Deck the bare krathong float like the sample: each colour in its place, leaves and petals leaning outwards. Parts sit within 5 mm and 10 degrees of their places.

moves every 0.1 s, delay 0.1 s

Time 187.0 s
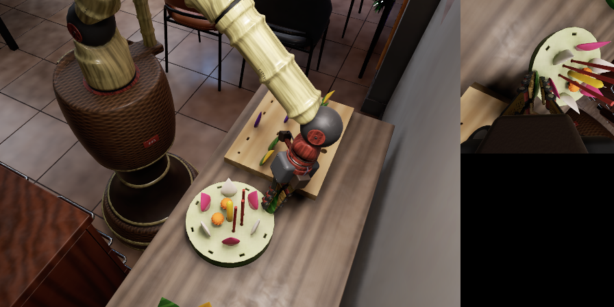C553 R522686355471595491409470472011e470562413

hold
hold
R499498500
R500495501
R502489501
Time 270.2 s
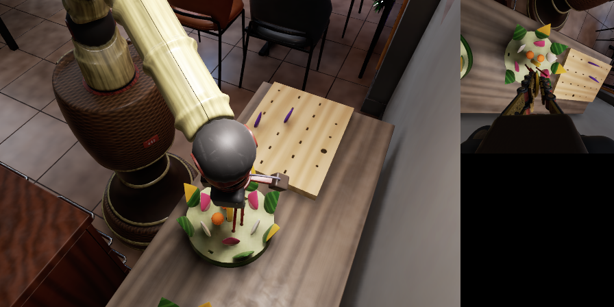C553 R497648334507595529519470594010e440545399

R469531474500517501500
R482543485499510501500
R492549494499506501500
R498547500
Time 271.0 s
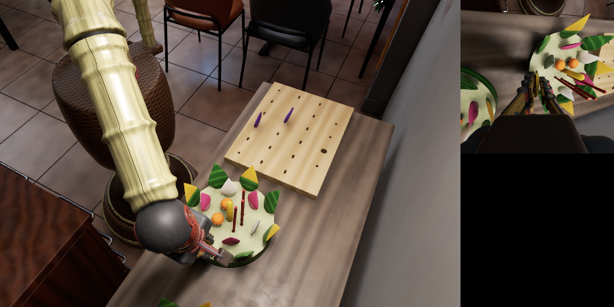C553 R483675322514595527545470584010e435556387

R500504501
R500501501
hold
hold
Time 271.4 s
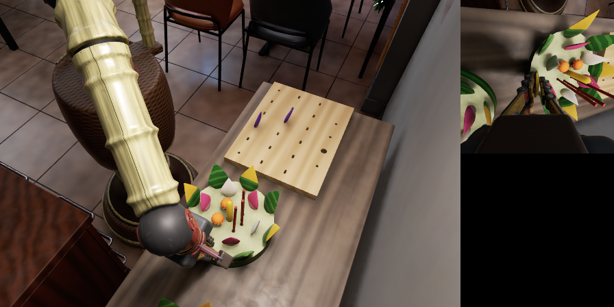C553 R483680322514595526545470584010e436557386

hold
hold
hold
R501498502
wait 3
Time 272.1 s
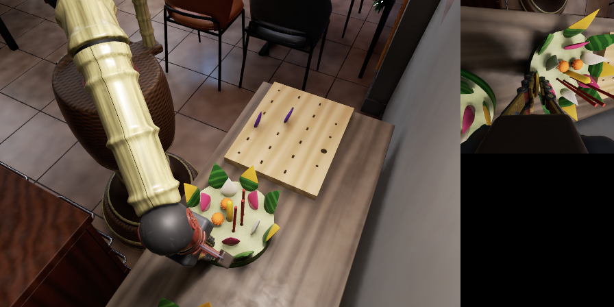C553 R483680323514596526545470584010e436557386

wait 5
R500499501
R500501501
R500503502
R500504502
R500504502499500500500
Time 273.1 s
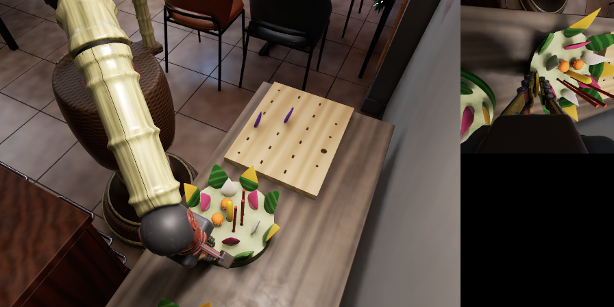C553 R483681323514596526545470584010e436558386

R500504501
R500504501
R499505501
R499505501
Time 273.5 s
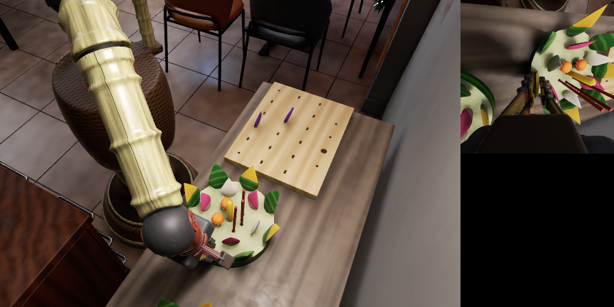C553 R484683323514596525545471585010e436558386

R500504501
R500504501
R500503502
hold
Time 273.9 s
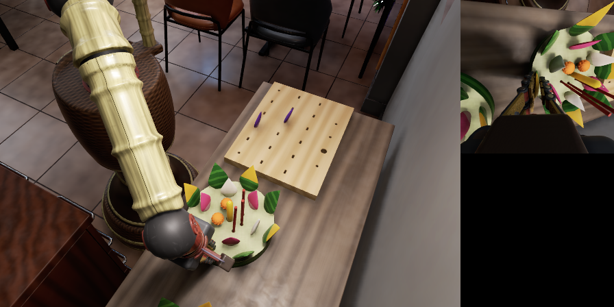C553 R484685323514596526545471585010e437560385

hold
hold
R500499501500500500508
hold
hold
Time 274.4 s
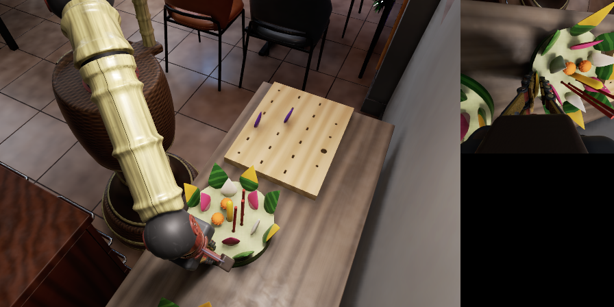C553 R484686323514596525545471585010e437560385

hold
hold
hold
R499495501
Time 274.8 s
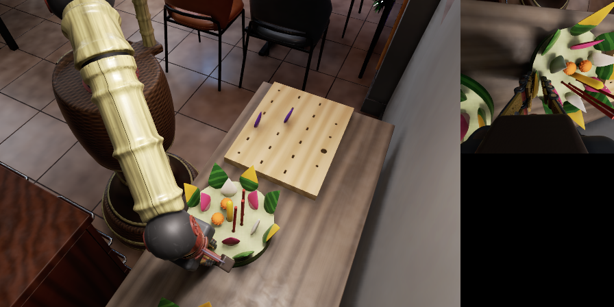C553 R484686323514596526545471585018e437560385

R498490499
R497482497
R496474494
R495467493
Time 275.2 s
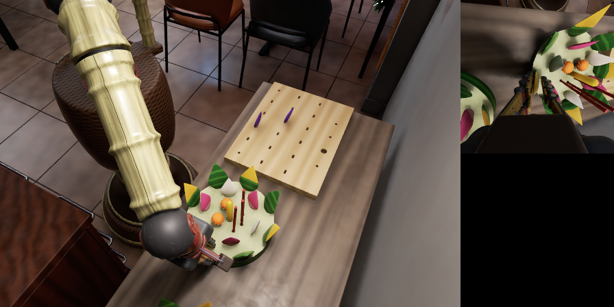C553 R483682322514596525545471585018e436559385

R495463492
R494458495499500501540
R492453501498500502540
R491448515496500502540
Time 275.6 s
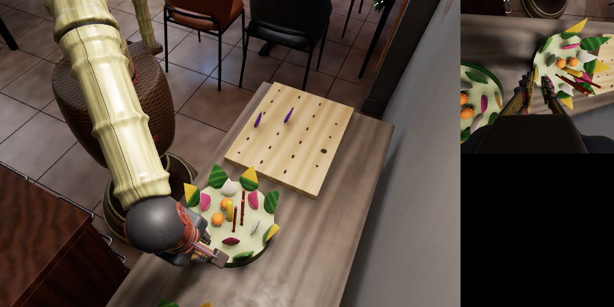C553 R481668319513596525545472585018e434554388

R490447532494500503540
R490450546492500504540
R491454552492499505540
R492461548493499505537
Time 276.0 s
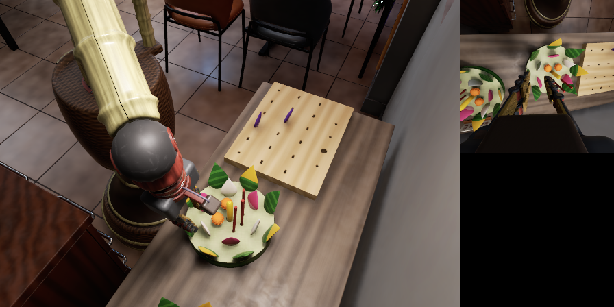C553 R477648331510598515546482587038e428537404

R493469540495500504500
R494477529497500503500
R496483520499500502500
R497489513500500501500
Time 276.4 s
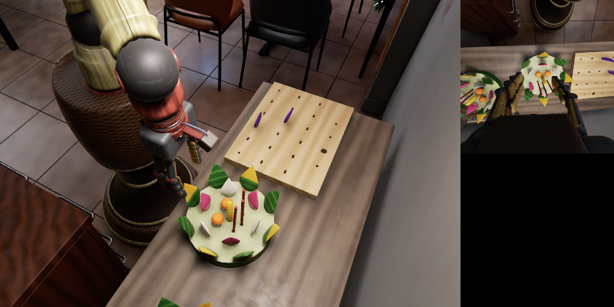C553 R474636346505600508546491588070e423525424

R498493508
R499496505
hold
hold
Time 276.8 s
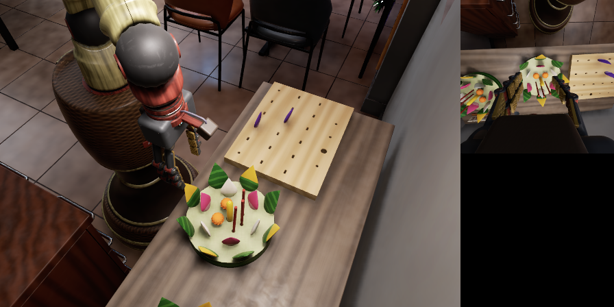C553 R474634349504600508547491588070e421523427

hold
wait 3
R498499500
hold
hold
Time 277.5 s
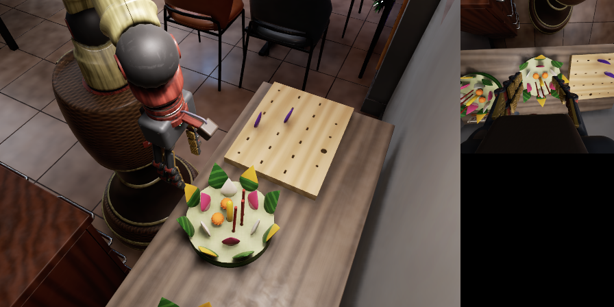C553 R474634349504600508547491588070e421523427

R499498501
hold
hold
hold
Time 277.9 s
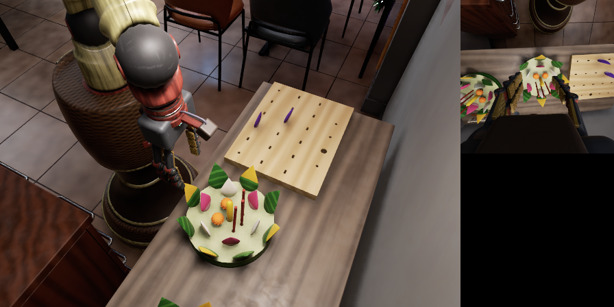C553 R474634349504600508547491588070e421523427

hold
hold
hold
hold
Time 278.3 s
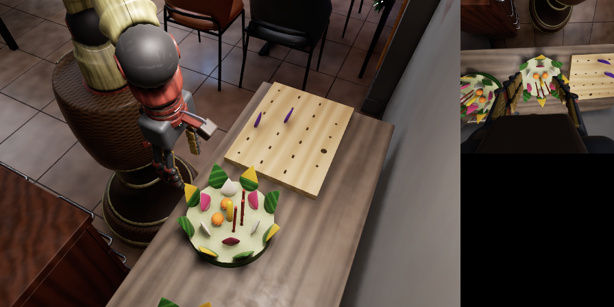C553 R474634349504600508547491588070e421523427

done
